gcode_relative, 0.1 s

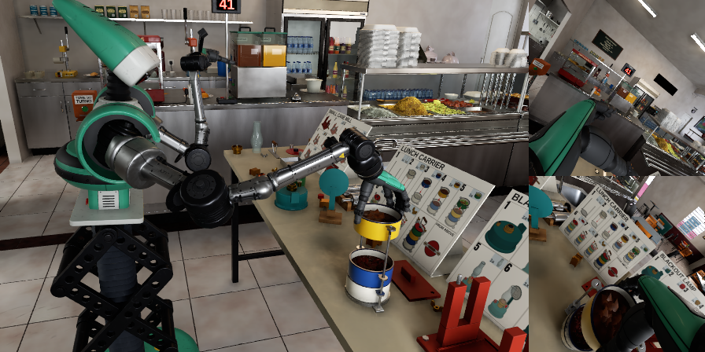R 616 -438 228, 1 0 -100, 96 27 1, 96, tips 15 -14 121, 21 108 123, 4 106 125, -12 104 122, -28 101 104. L 404 379 531, 90 40 -17, 36 -91 -21, 96, tips 15 12 123, 21 -106 124, 4 -106 125, -13 -107 122, -28 -104 102. Base. Camera 100 -1192 646, 27 90 -35, 96 -28 2

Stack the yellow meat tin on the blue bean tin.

T1 G91 G1 X0.0 Y-0.1 Z-7.0 A0.0 B0.0 C0.0 S91.8
